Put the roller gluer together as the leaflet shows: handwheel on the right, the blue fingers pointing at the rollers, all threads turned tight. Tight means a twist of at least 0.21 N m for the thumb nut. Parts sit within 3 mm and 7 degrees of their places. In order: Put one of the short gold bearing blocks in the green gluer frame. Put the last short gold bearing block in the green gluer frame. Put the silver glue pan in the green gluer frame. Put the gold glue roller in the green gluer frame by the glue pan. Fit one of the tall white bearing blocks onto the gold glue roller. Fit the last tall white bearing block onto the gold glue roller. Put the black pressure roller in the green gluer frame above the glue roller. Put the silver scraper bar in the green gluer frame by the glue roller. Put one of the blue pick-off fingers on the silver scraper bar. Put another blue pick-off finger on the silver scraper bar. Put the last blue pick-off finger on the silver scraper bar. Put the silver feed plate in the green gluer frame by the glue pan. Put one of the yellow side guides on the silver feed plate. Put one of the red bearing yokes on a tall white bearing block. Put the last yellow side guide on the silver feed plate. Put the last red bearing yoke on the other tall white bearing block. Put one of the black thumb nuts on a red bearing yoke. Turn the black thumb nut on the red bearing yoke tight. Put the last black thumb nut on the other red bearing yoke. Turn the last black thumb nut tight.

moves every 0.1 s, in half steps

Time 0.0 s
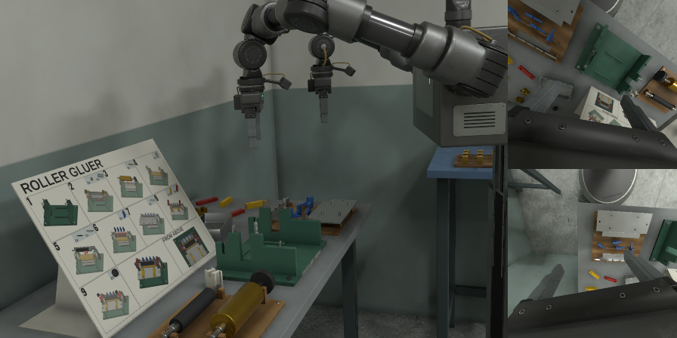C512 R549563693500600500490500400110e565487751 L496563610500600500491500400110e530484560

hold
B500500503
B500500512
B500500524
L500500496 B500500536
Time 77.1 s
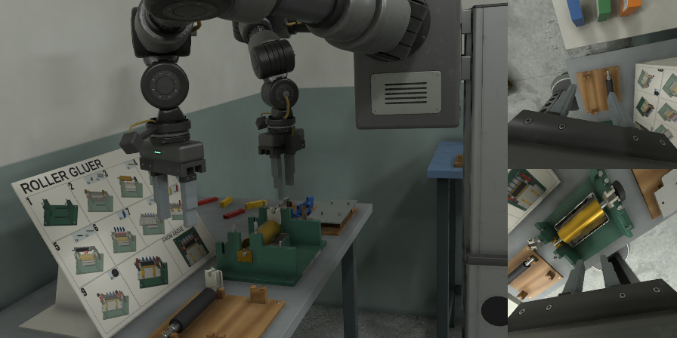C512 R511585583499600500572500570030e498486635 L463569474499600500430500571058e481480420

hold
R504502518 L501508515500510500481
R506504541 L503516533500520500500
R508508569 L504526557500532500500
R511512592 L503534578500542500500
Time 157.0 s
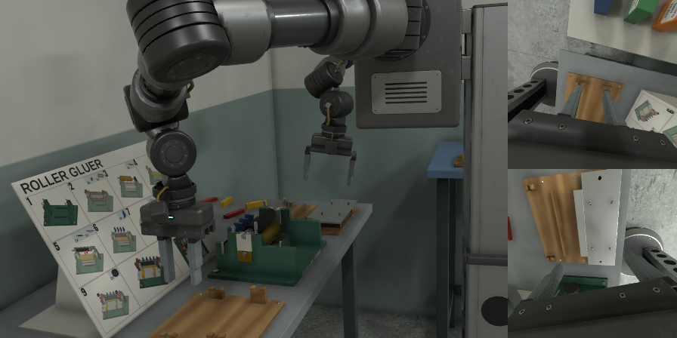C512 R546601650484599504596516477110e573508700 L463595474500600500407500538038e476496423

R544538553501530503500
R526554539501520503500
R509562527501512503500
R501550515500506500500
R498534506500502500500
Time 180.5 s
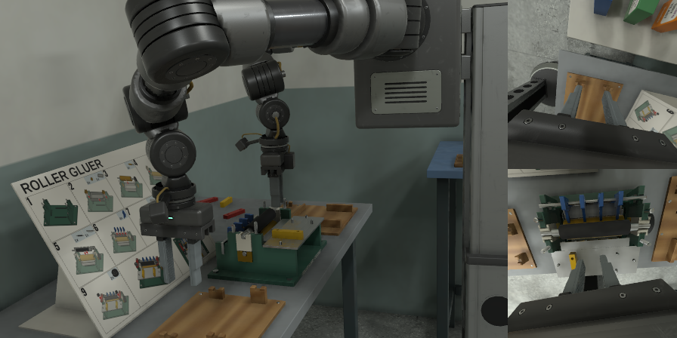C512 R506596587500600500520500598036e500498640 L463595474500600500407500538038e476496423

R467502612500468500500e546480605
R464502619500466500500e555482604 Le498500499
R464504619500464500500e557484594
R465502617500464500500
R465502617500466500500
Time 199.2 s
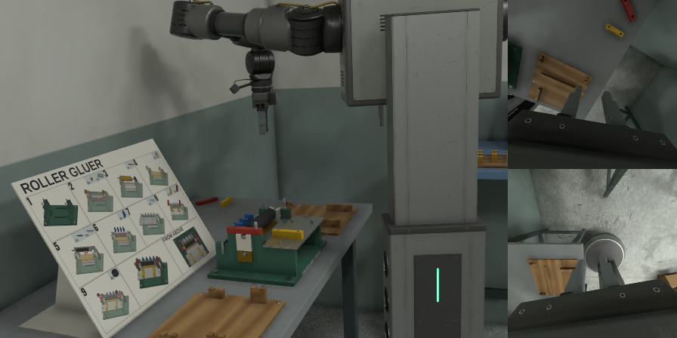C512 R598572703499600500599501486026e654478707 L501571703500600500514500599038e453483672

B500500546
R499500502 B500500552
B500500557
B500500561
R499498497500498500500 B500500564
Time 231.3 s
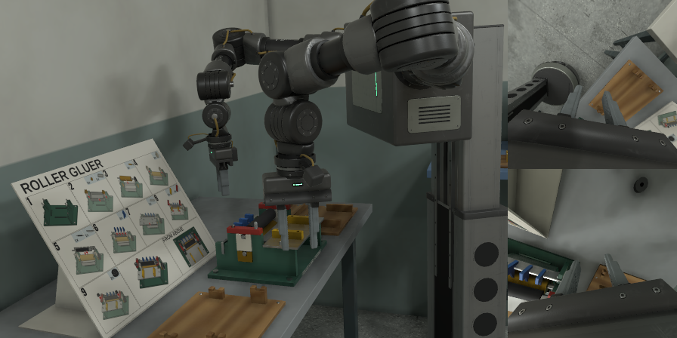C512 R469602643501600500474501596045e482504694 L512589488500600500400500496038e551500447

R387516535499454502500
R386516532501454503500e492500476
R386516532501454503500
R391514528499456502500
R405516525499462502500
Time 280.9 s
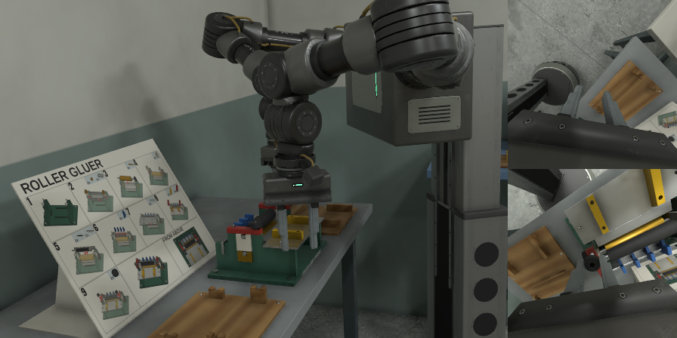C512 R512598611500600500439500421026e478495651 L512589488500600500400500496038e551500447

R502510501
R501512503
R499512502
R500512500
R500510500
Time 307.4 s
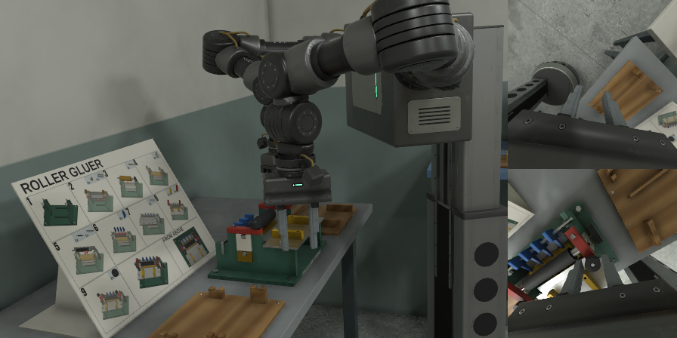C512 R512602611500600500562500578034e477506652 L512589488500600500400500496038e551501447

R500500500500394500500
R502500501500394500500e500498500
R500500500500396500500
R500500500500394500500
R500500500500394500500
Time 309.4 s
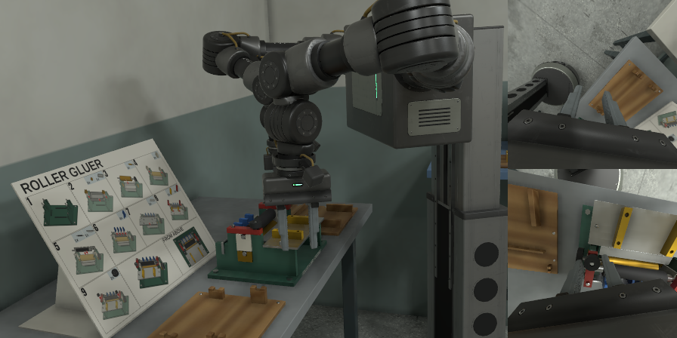C512 R512602611500600500507500400034e476507653 L512589488500600500400500496038e551501447

hold
hold
R499500502500500500481
hold
hold
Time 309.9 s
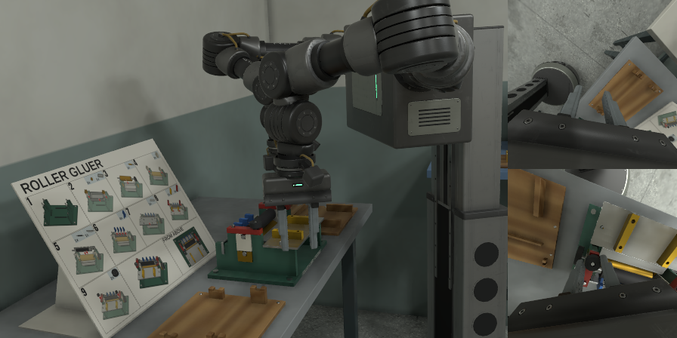C512 R512602611500600500516500401026e476507653 L512589488500600500400500496038e551501447

hold
R499500502500514500500
R499500502500552500500
R499500502500588500500e501496496
R499500502500604500500
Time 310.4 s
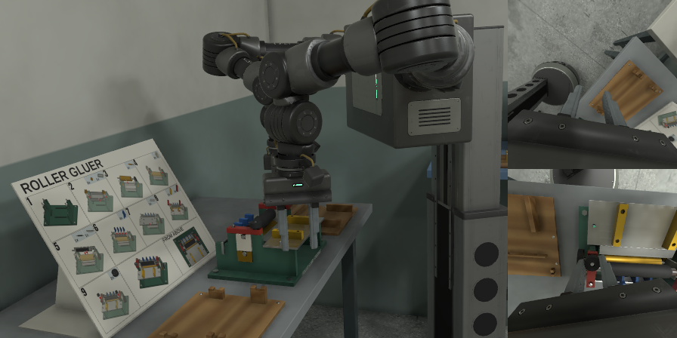C512 R512602611500600500481500402025e476507653 L512589488500600500400500496038e551501447

R500500500500606500500
R500500500500604500500
R500500500500606500500e501498496
R500500500500606500500
R500500500500604500500
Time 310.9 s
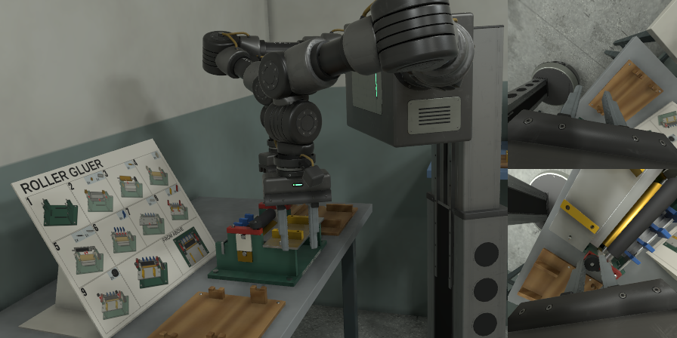C512 R512602611500600500408500462025e476507653 L512589488500600500400500496038e551501447

R498500499500604500500e501496498
R498500499500604500500
R498500499500606500500
R498500499500604500500
R498500499500604500500e501494496
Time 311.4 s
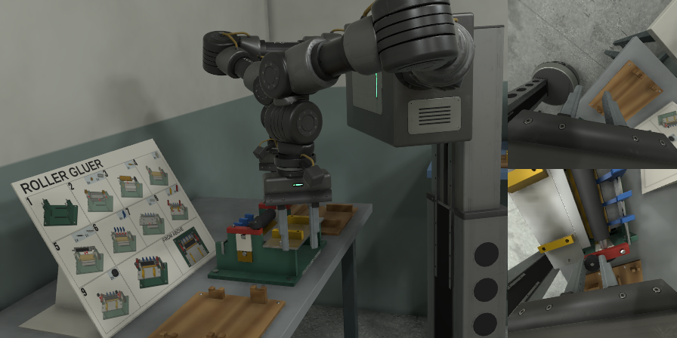C512 R512602611500600500416500555025e476507653 L512589488500600500400500496038e551501447

R497500501500604500500
R497500501500606500500
R497500501502604501500
R497500501502604501500
R497500501500600500500
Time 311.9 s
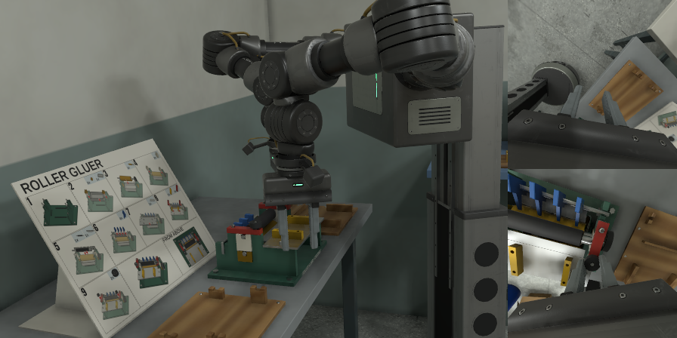C512 R512603611500600500498500600025e476507652 L512589488500600500400500496038e551501447

R497500501502580501500e499492497
R497500501502562501500
R497500503502554501500
R497500503502554501500
R497500503502554501500
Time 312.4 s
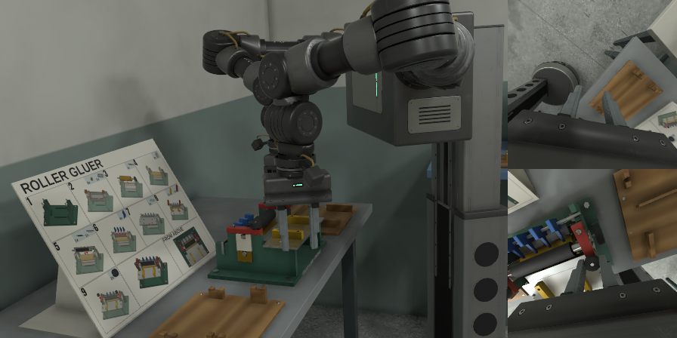C512 R512603611500600500556500583025e476506652 L512589488500600500400500496038e551500447

R497498503502548501500
R497498503502528501500
hold
hold
R497498503502524501500
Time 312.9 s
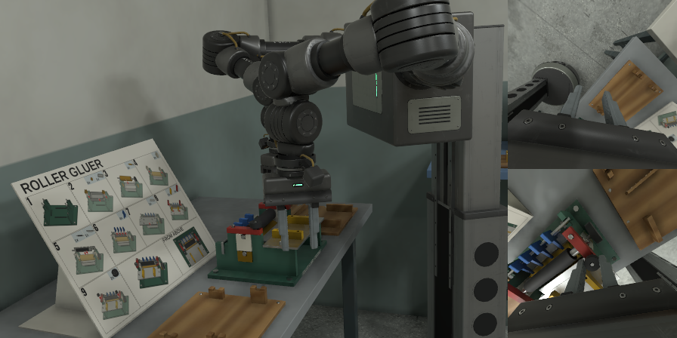C512 R512603611500600500573500568025e476507652 L512589488500600500400500496038e551500447

R497498503502546501500
R497498503502536501500
hold
hold
hold
R500500500500500500500
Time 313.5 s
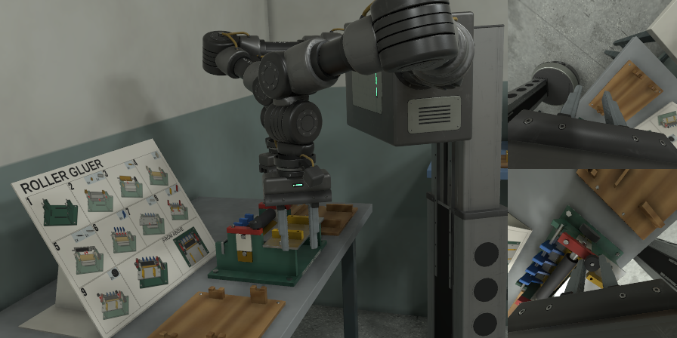C512 R512603611500600500586500551026e476507652 L512589488500600500400500496038e551500447

hold
hold
hold
R499500502500500500510
hold
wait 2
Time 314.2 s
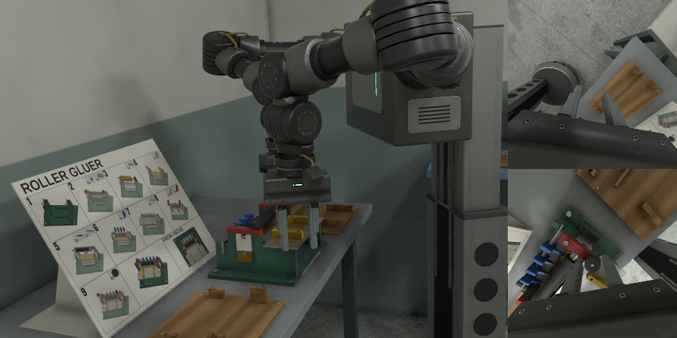C512 R512603611500600500586500550036e476507652 L512589488500600500400500496038e551500447

hold
hold
R500480500
R498460506
R493450519
R490454533
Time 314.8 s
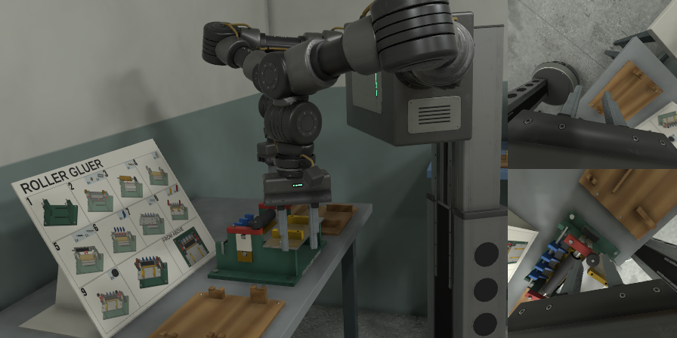C512 R511594614500600500586500551036e477500655 L512589488500600500400500496038e551500447

R484470549
R477490568
R467502588
R463506606e518504630
R461506616
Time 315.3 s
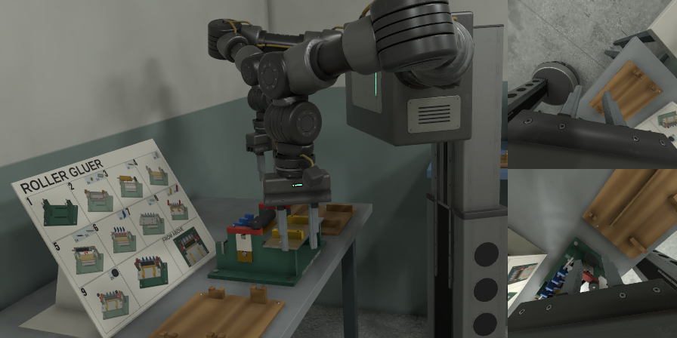C512 R503593636500600500586500551036e479498681 L512589488500600500400500496038e551500447

R461506622
R459506621
R457506623
R458506623e583510627
R460506619
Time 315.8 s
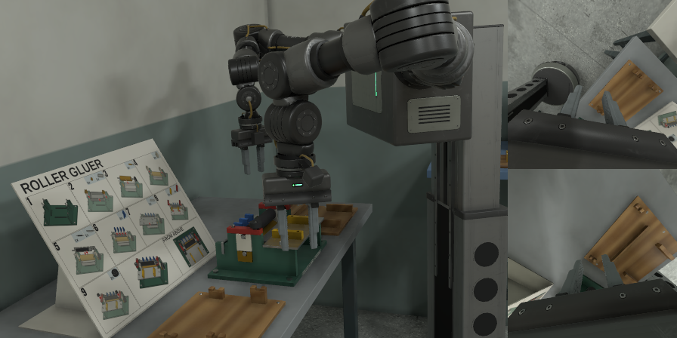C512 R492594669501600500586500550036e497501721 L512589488500600500400500496038e551500447

R463504604
R470502585
R478502560501500503500
R485502539
R494500517
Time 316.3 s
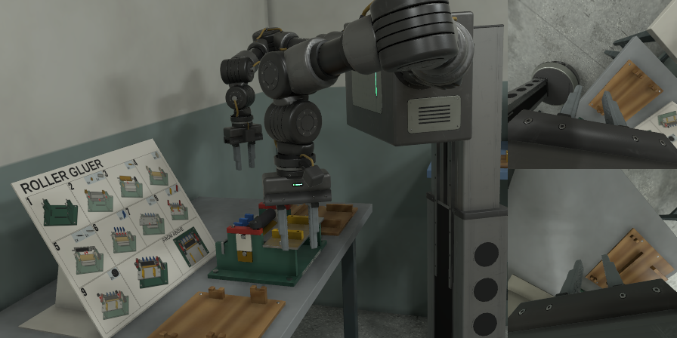C512 R486595687500600500586500550036e512504736 L512589488500600500400500496038e551500447

hold
R498500499
hold
R500500500
hold
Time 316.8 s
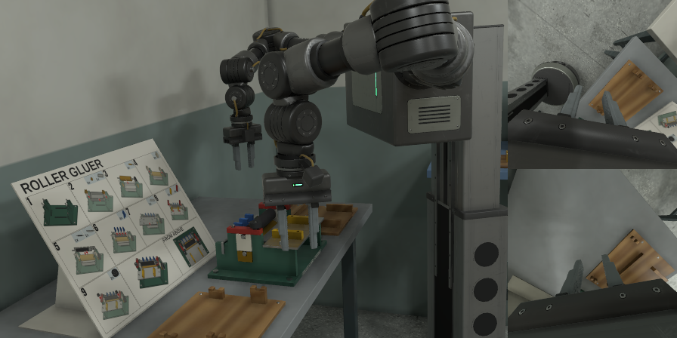C512 R486595687499600500586500550036e512504737 L512589488500600500400500496038e551500447

hold
hold
hold
hold
hold
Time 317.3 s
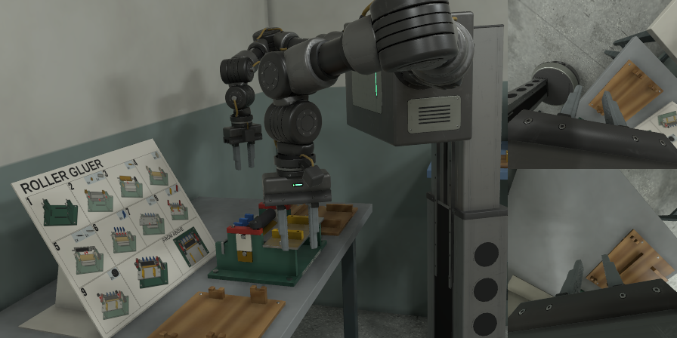C512 R486595687499600500586500550036e512504737 L512589488500600500400500496038e551500447

done
